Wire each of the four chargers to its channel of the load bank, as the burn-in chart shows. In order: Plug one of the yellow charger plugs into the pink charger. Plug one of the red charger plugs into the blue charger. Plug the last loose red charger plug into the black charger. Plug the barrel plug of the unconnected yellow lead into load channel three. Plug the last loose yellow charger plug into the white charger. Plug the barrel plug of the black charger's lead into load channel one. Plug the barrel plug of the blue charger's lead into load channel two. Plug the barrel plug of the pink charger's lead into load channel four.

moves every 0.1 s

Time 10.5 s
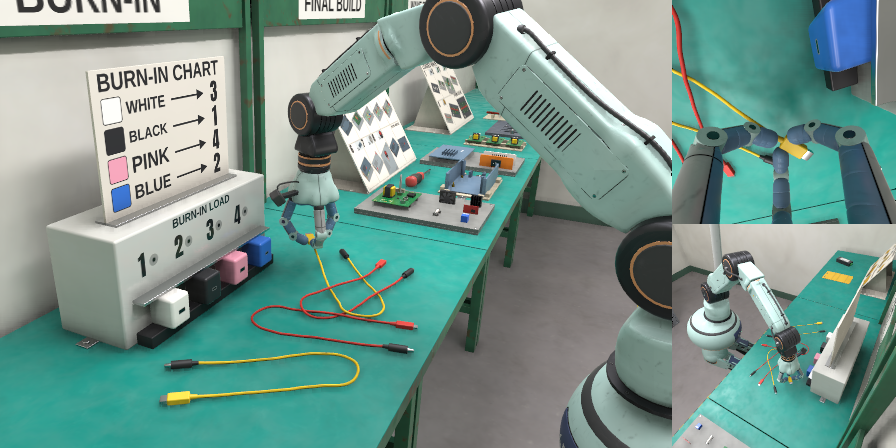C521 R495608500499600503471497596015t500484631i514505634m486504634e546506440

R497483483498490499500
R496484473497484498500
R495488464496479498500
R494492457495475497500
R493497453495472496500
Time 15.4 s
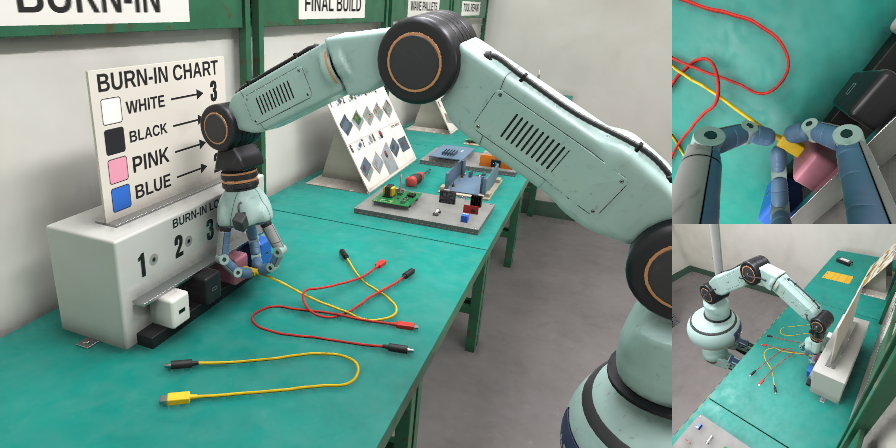C521 R471610468512599491410515542016t500481633i514501634m486501634e531516431

R502499499
R503500498
Rt500507497m514498492
R502500499
Rt500505497
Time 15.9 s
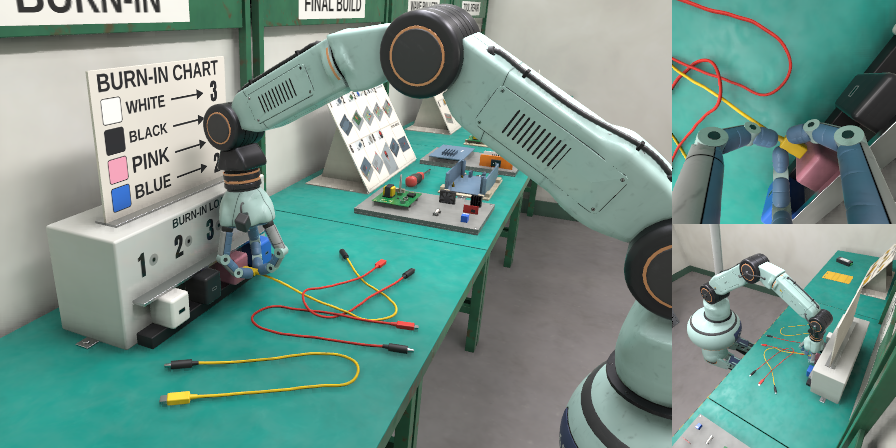C521 R472609468512599492410514542014t500484632i514504635m486504635e532514430

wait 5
Rt500502498i492498496m507498496
R502500499t500500501i499500500m501500500
Rt500498500i502501500m498501500
Rt500495501i504502500m496502500
R502496499t500490500i510506498m491506498
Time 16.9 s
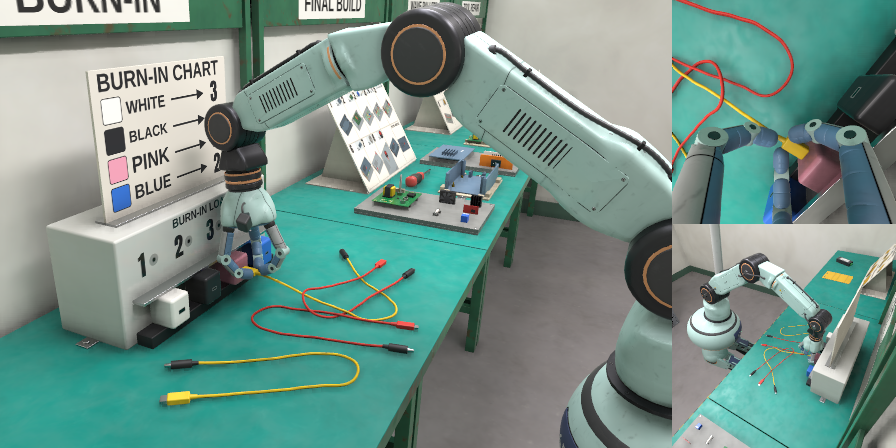C521 R472609468512599492410514542017t500484632i515505635m485505635e532514430

R504490498t500494500i507506498m493506498
R510483495i503505498m497505498
R518479493500501500500
R529480495501506500500m502501499
R539483500501513501500i499500500m501500500
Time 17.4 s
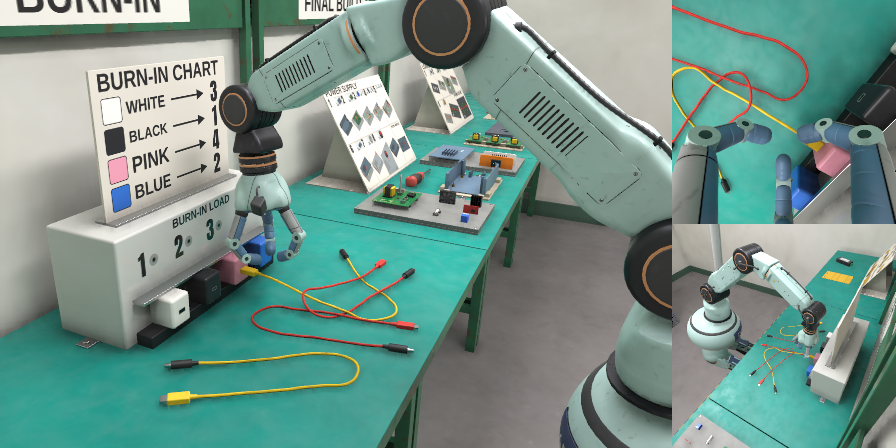C521 R480601465511599492412513546032t500477632i521512633m479512633e539503426

R541487513501524502500
R539491526502533502500
R538495533503538501500
R537497533504538501500
R537499532504537501500
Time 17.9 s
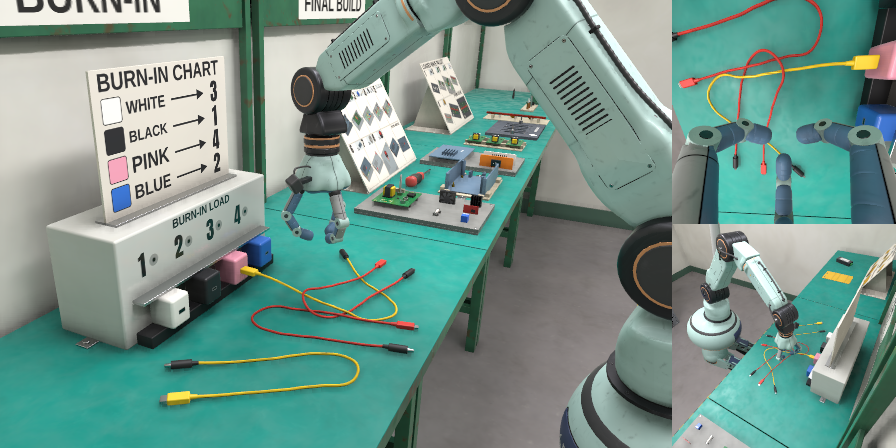C521 R502596478502600493453507588031t500477632i520512633m480512633e553492427

R537501533504538501500
R536504534505538500500
R534506533505537499500
R532511530504533498500
R529515526503529498500
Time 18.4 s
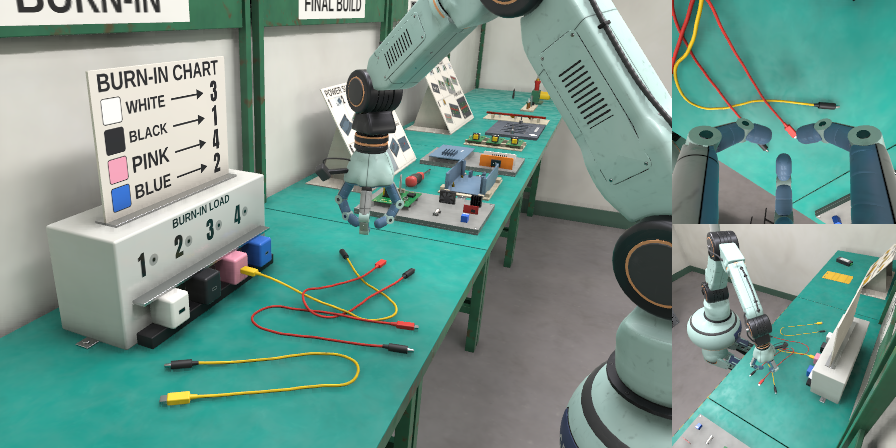C521 R522599496500600500522500598031t500477632i520512633m480512633e560491433

R521519519503521499500
R512520511502512499500
R506516505501506499500
R502511502
R500505500
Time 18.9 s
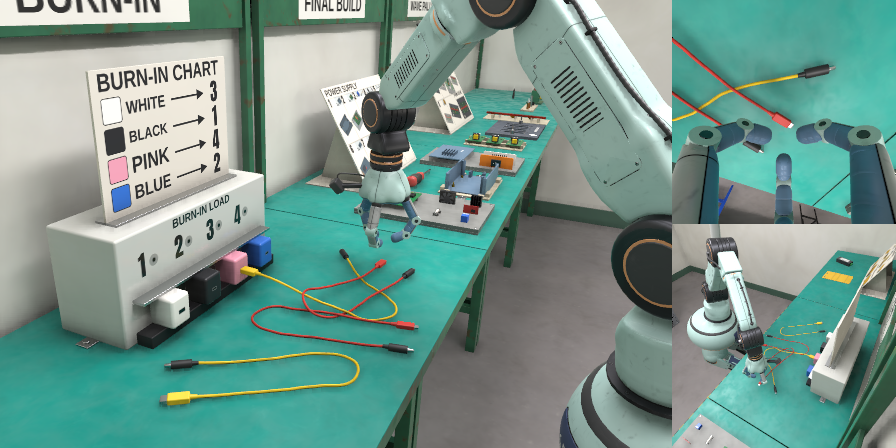C521 R528608502502600502544497590031t500477632i520512633m480512633e559494438

R500502499500500500500
hold
hold
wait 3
R499502498501501500500
R498505496501503500500
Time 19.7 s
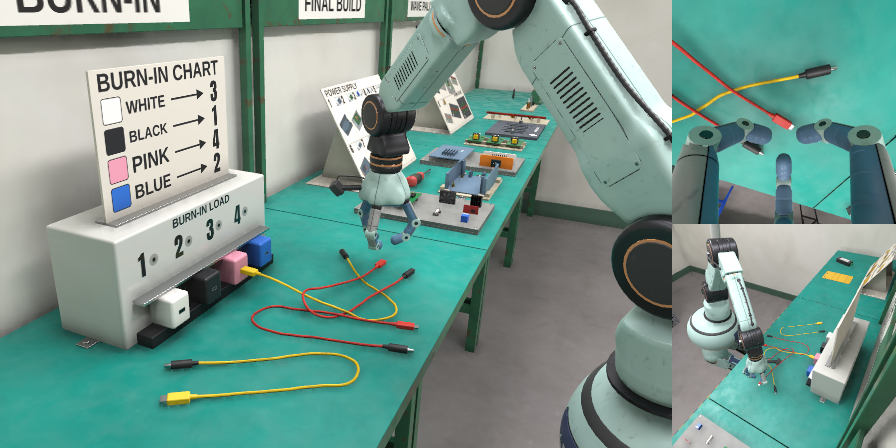C521 R528609501502600503544497590031t500477632i520512633m480512633e559494438

R496510493500505500500
R495515492500505500500
R496517494500504500500
R498517496
R499514498
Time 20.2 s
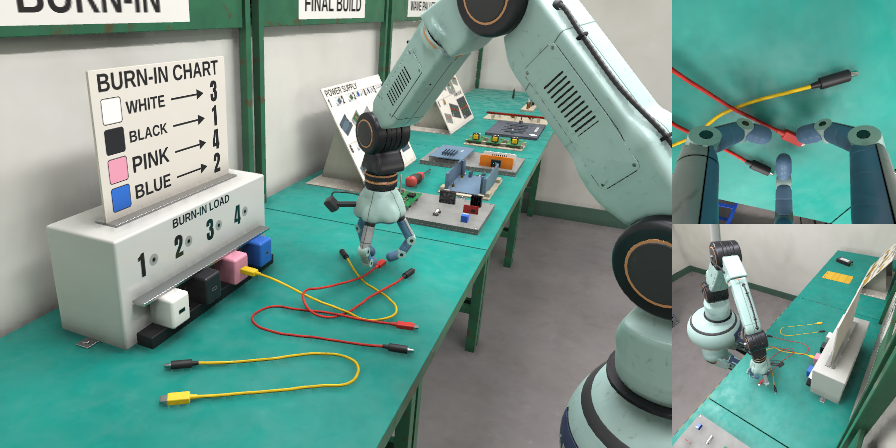C521 R526617498502600503551496586031t500477632i520512633m480512633e556497439

R500511500
R500508501
R500505501
hold
Rt500500502
hold
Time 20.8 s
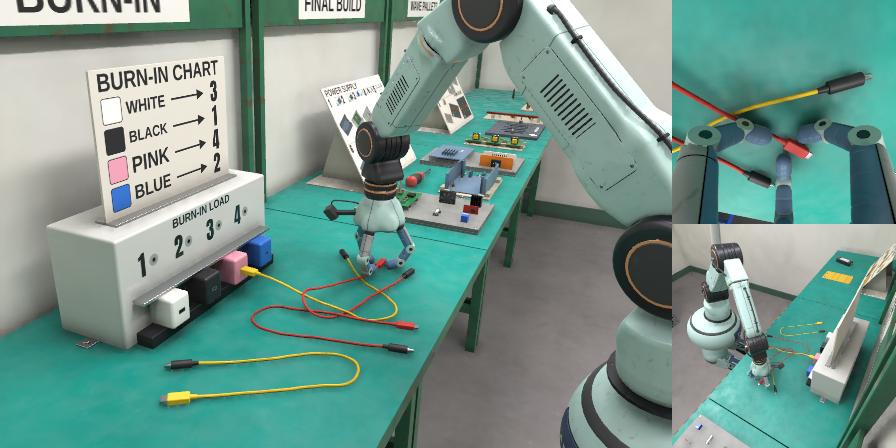C521 R526620498502600503551497586031t500477631i520512633m480512633e555498440

Rt500500503
Rt500498502i495498500m505498500
R500504501
R500505501i495497500m505498500
Ri495497500m505497500
Rt500498502i495497500m504497500
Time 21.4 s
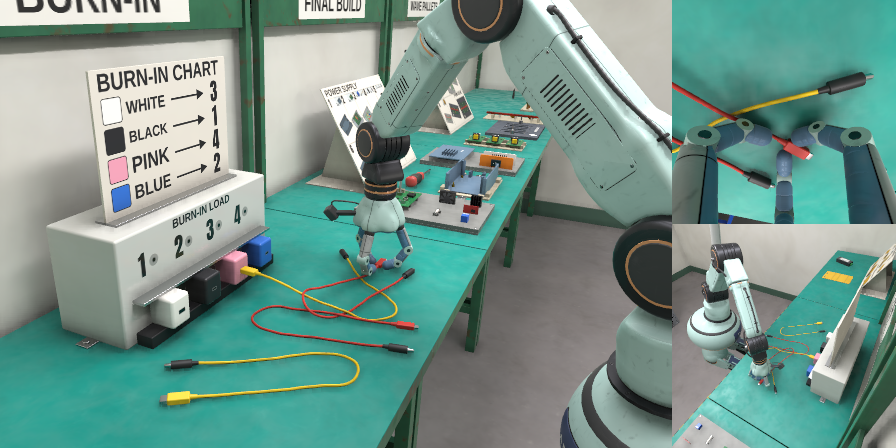C521 R526620498501600502551497586021t500477630i514508633m486509633e555498441

Ri495497500m504497500
Ri499499499m501499499
Rt500501501i496498497m504498497
Rt500504500i493497495m507497495
R500502501t500506500i491495494m509495494
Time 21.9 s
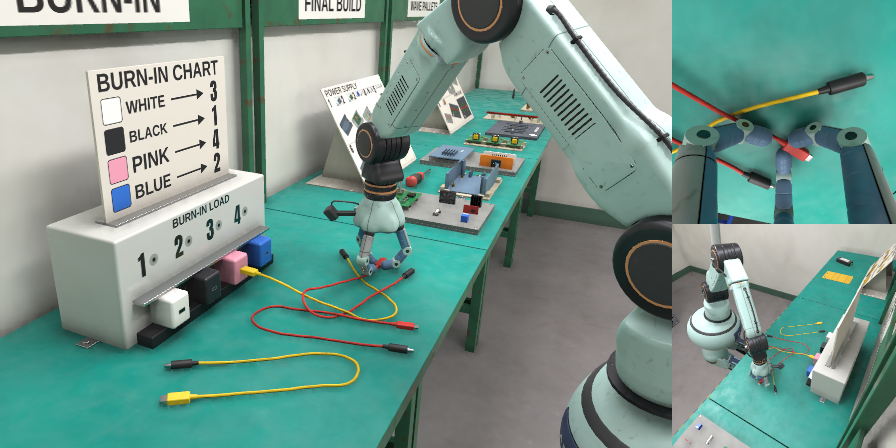C521 R526620498502600502551497586018t500478630i512507632m487507632e555498441

R500500501
R501498501m509496495
R501495501t500505499i491496495
R501490501t500505498i490497495m510497495
R500485500t500504499i490497495m510497495
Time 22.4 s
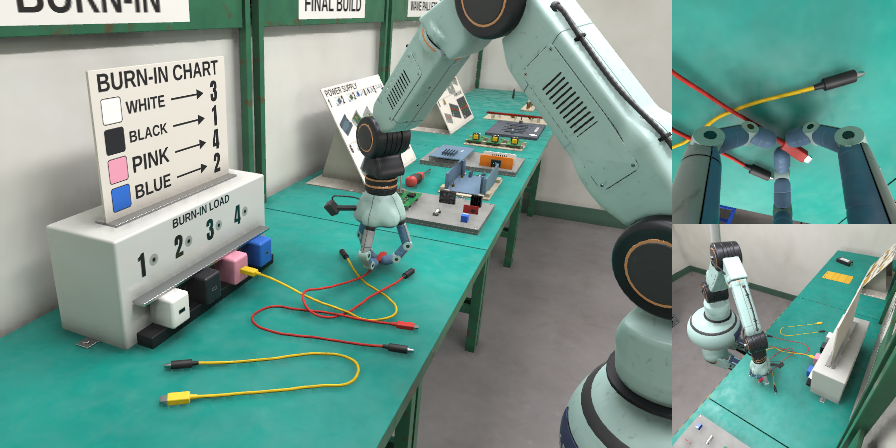C521 R526617498502600503551497586012t500483630i512504632m488504632e556497439

R500485500m510497495
R500487500t500502500i489497495m511497495
R500490500t500502499i489497494
R500493499t500503499
R500497500i488497494m512496494
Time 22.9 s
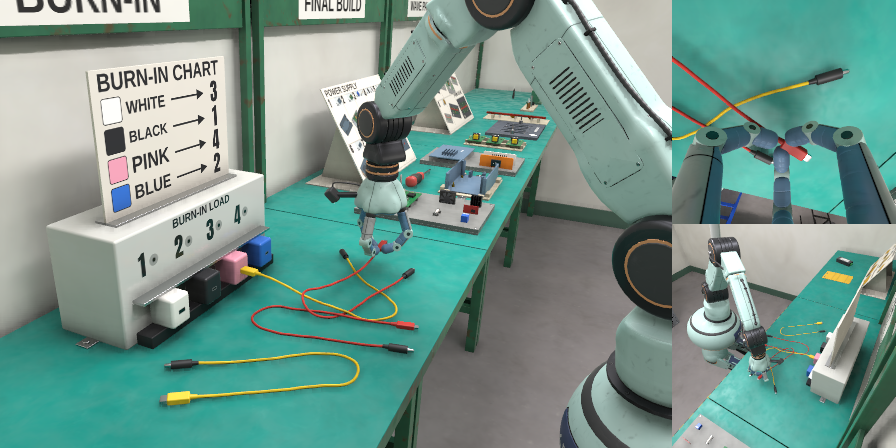C521 R526611498502600503551497586011t500484630i512503633m488504633e558494437

hold
R500500500m512496493
Rt500504499i487496493
Rt500504498
hold
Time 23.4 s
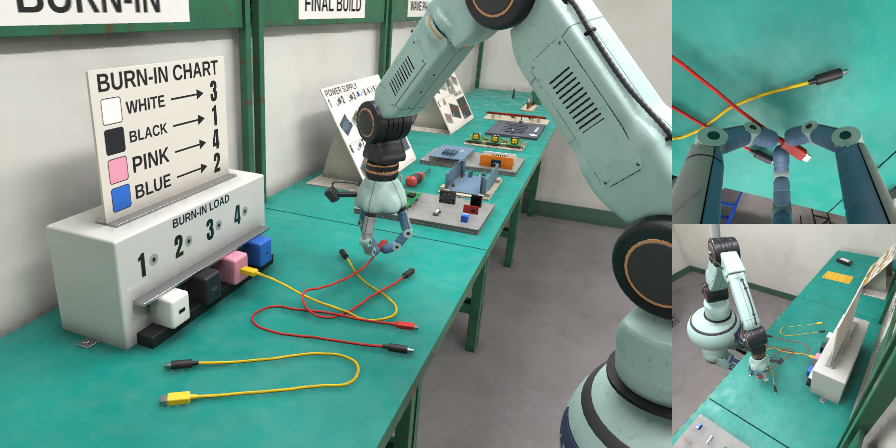C521 R526611498502600503551497586011t500484632i512503634m488503634e558494437

Rt500504497m513496492
hold
hold
R499496500500499500500
R498491499500497501500
R495488496499492501500
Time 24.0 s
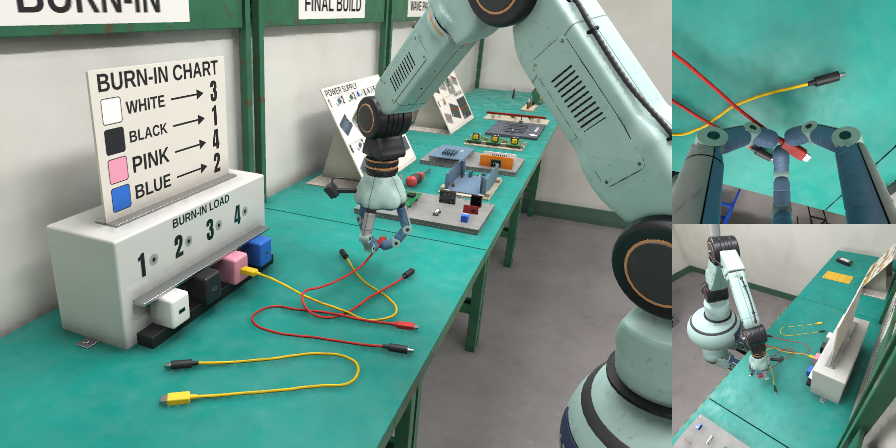C521 R526609497501600503547497588011t500484631i512503634m488503634e559493436

R492486494498486501500
R487487493498480502500
R485489491497476503500
R483491489496472503500
R482494488495470502500
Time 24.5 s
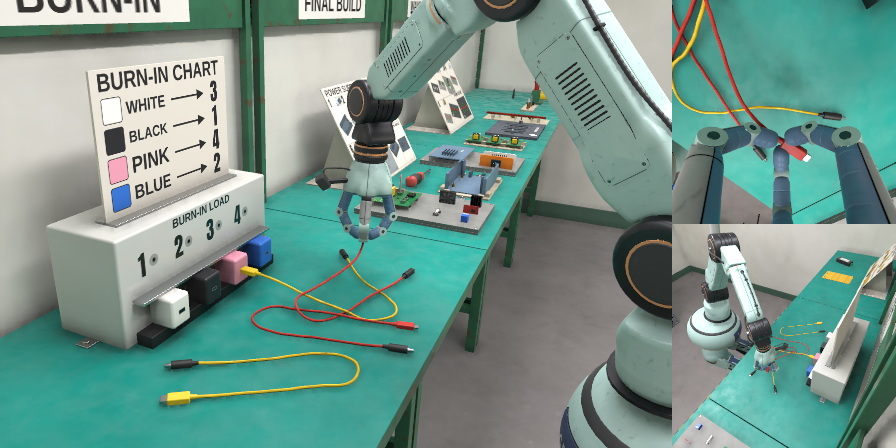C521 R518602492497600497505503600011t500484631i512503634m488503634e559491433

R481497488494469501500
R480498488494469501500
R480500488495469500500
R481502487495469500500
R481504487494470499500
